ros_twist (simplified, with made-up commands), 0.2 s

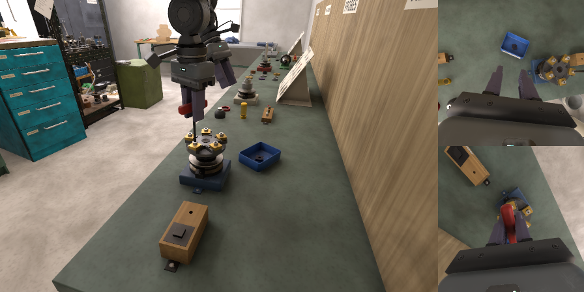R 325 58 217, 0 0 -100, -89 45 0, 21. L 350 295 237, 48 -15 -87, -31 -95 0, 36. Base. Camera 526 -423 424, -24 84 -50, 96 28 1

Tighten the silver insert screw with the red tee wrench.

right_twist: {linear: {x: 0.003, y: 0.000, z: 0.000}, angular: {x: 0.01, y: 0.02, z: -2.02}}
right_gripper: {position: 0.000}
left_twist: {linear: {x: 0.000, y: 0.000, z: 0.000}, angular: {x: 0.00, y: 0.00, z: 0.00}}
left_gripper: {position: 0.036}
cmd_vel: {linear: {x: 0.000, y: 0.000}, angular: {z: 0.00}}
